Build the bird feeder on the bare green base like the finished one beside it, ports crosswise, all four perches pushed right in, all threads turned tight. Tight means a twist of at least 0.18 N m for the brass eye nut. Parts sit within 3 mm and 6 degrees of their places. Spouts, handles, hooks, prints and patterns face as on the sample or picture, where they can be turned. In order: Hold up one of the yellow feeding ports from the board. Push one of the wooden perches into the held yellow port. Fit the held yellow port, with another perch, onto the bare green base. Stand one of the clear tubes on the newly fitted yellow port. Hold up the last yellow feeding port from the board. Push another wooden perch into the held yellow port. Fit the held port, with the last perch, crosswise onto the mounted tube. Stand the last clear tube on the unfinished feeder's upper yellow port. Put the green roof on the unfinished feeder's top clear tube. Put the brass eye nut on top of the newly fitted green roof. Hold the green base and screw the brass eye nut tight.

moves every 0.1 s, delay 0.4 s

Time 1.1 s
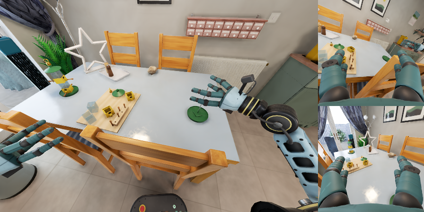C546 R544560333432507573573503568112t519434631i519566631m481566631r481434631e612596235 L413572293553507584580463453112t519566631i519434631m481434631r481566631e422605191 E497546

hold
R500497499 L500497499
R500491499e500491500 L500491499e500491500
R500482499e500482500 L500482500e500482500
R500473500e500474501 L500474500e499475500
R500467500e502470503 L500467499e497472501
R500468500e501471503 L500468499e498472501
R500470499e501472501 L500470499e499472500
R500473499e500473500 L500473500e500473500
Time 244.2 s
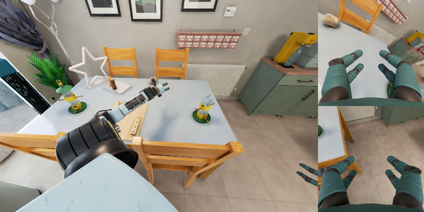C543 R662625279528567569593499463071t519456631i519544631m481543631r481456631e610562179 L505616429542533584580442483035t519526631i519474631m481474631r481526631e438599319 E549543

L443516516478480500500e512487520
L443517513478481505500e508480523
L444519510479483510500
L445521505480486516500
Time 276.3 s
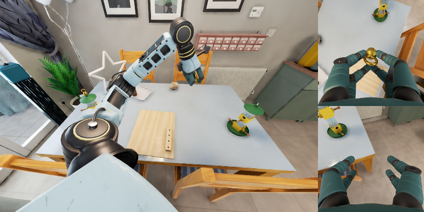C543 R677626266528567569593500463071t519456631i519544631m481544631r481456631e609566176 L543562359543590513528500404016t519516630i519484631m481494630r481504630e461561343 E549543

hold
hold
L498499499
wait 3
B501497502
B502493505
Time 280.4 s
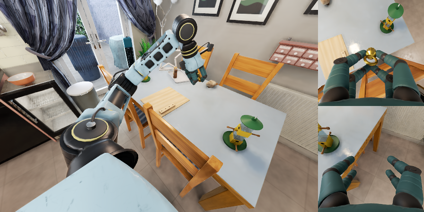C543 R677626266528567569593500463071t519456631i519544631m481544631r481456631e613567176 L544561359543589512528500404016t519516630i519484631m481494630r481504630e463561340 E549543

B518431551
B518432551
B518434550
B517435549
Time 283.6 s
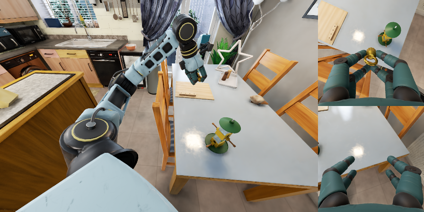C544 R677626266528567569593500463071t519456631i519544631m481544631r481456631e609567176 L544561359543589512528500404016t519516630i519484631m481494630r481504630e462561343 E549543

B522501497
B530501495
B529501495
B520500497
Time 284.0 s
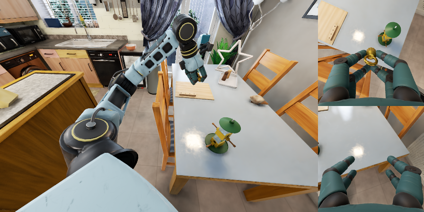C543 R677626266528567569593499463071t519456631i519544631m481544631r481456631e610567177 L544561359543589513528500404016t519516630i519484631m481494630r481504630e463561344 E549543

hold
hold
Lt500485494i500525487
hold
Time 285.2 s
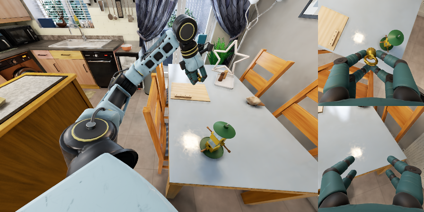C544 R676626266528567569593500463071t519456631i519544631m481544631r481456631e608566175 L544562359543589512528500404016t518516630i519484631m481494630r481504630e461561343 E549543

hold
R491501502t500503500i500496500m500496500r500503500 L503503494
R483502504500499499500t500511500i500488500m500488500r500512500 L510508489500499501500
R470506508499498499500t500511500i500488500m500488500 L520515482498496502500
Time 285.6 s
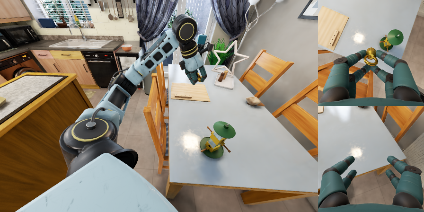C543 R677626266528567569593500463071t519456631i519544631m481544631r481456631e609567176 L544561359543589512528500404016t518516630i519484631m481494630r481504630e462561343 E549543

R459508510498495498500t500511500i500488500m500488500r500512500 L530521475497492505500e529502499
R447509510496492497500t500512500i500488500m500488500r500512500 L539524469495488508500e538496498
R439508509494489496500t500513500i500488500m500488500r500512500 L544525464493484510500e546487496
R433507507493487495500t500513500i500488500m500488500r500513500 L545525462491480512500e552480493
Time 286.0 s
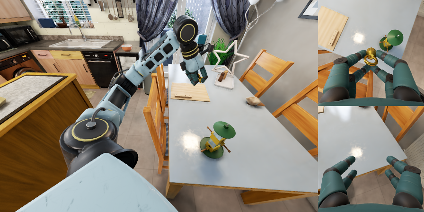C543 R673627267528567569593499463054t519465632i519535631m481536631r481464631e609566174 L547564356542590513529500404016t518516630i519484631m481494630r481504630e464562343 E549543

R430507505492485494500t500506500i500489500m500488500r500512500 L544524462491478513500e554477489
R429506504491483493500t500506500i500495500m500495500r500506500 L542524465490476514500e557479484
R430505504490482492500i500495500m500495500r500505500 L540524467491476514500e557484479
R432505505490480491500t500507497i500492497m500493497r500508497 L537525470491477514500
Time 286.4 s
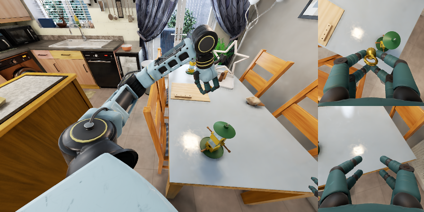C543 R657630270525569568596494471030t519478632i519524631m481524631r481476631e608563170 L558571347532594512542497409015t518516630i519484631m481494630r481504630e478559342 E549543

R433505507489479491500t500502500i500499500m500499500r500502500 L533526473491478513500
R434505509488478491500i500500501m500499500 L529528477492480511500
R436505511488477490500t500498501i500502501m500501501r500498501e505499521 L524530480493483510500
R438505514487476490500e507497530 L519532484494486508500
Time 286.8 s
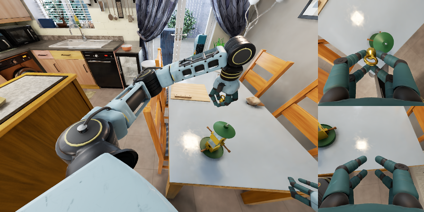C543 R635632272519574564598484490015t519485632i519516631m481516631r481485631e607561167 L572580336514599507564497423016t518516630i519484631m481494630r481504630e496553336 E549543

R441506517487476489500 L514533487495489506500
R445506522486475489500 L508531492497493504500
R449507526486475489500 L504525495498496502500
R453509530486474488500 L501517498
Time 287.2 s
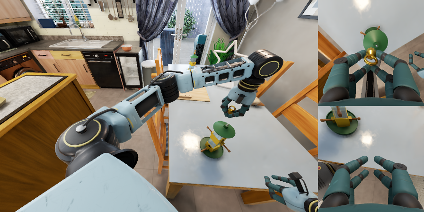C543 R614634275512580558595473517012t519486631i519514631m481514631r481486631e609561172 L582589329499600499580500439015t518516630i519484631m481494630r481504630e509554327 E549543

R457511534486474488500e495496567 L499508499500499500500
R462514538486474488500
R467516542486475489500
R472521544487476489500
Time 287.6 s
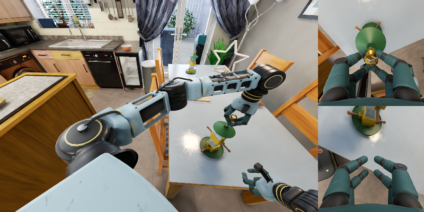C543 R596636282508587548582467547013t519486631i519514631m481514631r481486631e610561188 L585598326494600495584502446015t518516630i519484631m481494630r481504630e512557324 E549543

R477524545488477490500
R483529542491481491500
R489531536493485493500
R494530526496490496500
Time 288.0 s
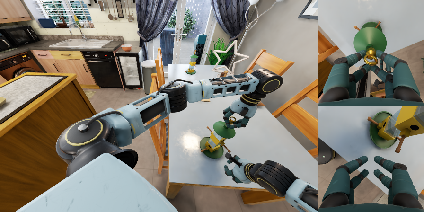C543 R584643296508594534557468576013t519486631i519514631m481514631r481486631e606561211 L585600326494600495584502447015t518516630i519484631m481494630r481504630e513558324 E549543

R498525516498495498500
R501516508
hold
hold
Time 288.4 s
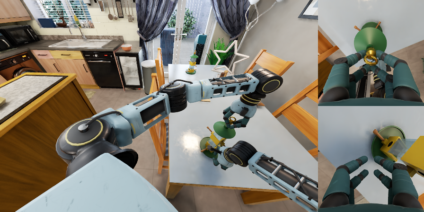C544 R580651307510596526540472587013t519486631i519514631m481514631r481486631e595567227 L585600325494600495584502447015t518516630i519484631m481494630r481504630e513558323 E549543

R500501499
R499500499500500499500
hold
hold
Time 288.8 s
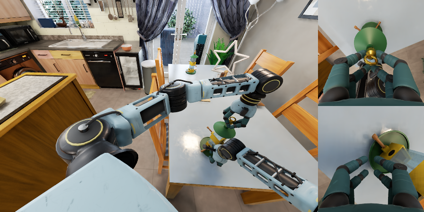C544 R580657310510596525537473589013t519486631i519514631m481514631r481486631e592570230 L585600326494600495584502447015t518516630i519484631m481494630r481504630e513558323 E549543

hold
hold
hold
R501500498
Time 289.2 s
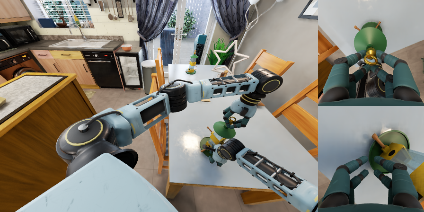C544 R580657310511596525537473589013t519486631i519514631m481514631r481486631e592570230 L585600326494600495584502447015t518516630i519484631m481494630r481504630e513558323 E549543

hold
hold
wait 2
L497500497
L495502496501500499500
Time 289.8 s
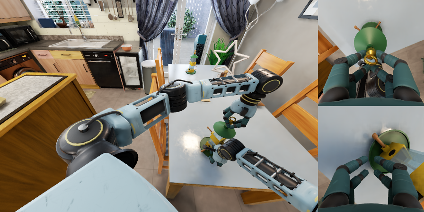C544 R580657310511596525537472589013t519486631i519514631m481514631r481486631e592570230 L585600326494600495584502447015t518516630i519484631m481494630r481504630e513558323 E549543

L494504496
L495506497
L497507498500500499500
L498508498
L499508499
L499509499
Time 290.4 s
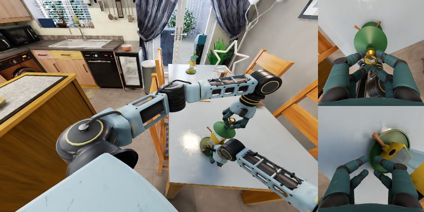C544 R580657310511596525537472589013t519486631i519514631m481514631r481486631e592570230 L584601325495600496584502447015t518516630i519484631m481494630r481504630e511560325 E549543

hold
hold
hold
L499502498
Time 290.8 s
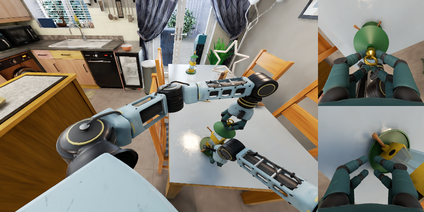C544 R580657310511596525537473589013t519486631i519514631m481514631r481486631e593570229 L584604325496600496585501447015t519516630i519484630m481494630r481504630e510561325 E549543

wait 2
R497505500e496500504 L497502499500513501500
R496510501 L496502500500527501500
R495516502500500501500 L494502503500546501500
R496518503 L493502505500560501500e497495503
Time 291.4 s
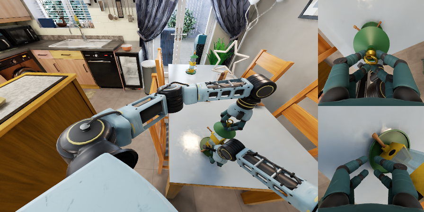C544 R580657310511596525537472589013t519486631i519514631m481514631r481486631e593570230 L584605325496600496585501447015t519516630i519484630m481494630r481504630e510561325 E549543

R498517503 L493502507499569501500e496493504
R500515503501500500500 L494502509499573501500
R501512502 L497502510499574501500
R501510502 L498502510500575501500
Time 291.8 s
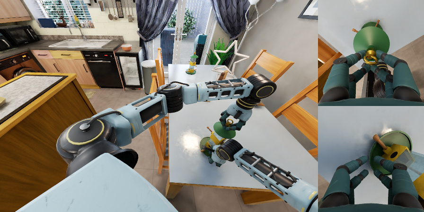C544 R579661311510596525537473589013t519486631i519514631m481514631r481486631e590572231 L583605326495600498563502423015t519516630i519484630m481494630r481504630e510561326 E549543

L501502510500575501500
Rm500501501 L503502510500575501500
Ri500501501 L506502509500575501500e501495499
L508502507500575501500e503494498
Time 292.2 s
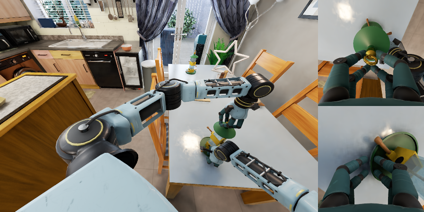C543 R579665312510596526537472589012t519486631i519514631m481514631r481486631e588575233 L582605329495600502488501401015t519515630i519484630m481494630r481504630e508559328 E549543

Rm500502502 L509502505501575500500e503495499
Ri500502502m500503502 L510502504501575500500e503497498
L511502501501575500500e504497497
Rm500503502 L511502499501575501500
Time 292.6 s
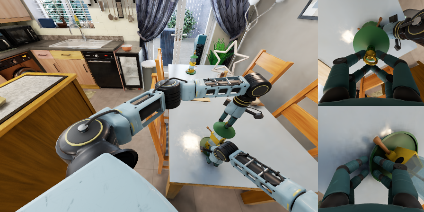C543 R580666313511596527537471588011t519486631i519513630m481513630r481486631e588576233 L584605333498600505419501442016t519515630i519483630m481494630r481504630e509557328 E549543

Ri500503501m500503502 L510502497501575501500
L510502495500575501500
Rm500504502 L508502493500575500500
Ri500503502 L507502491500575500500
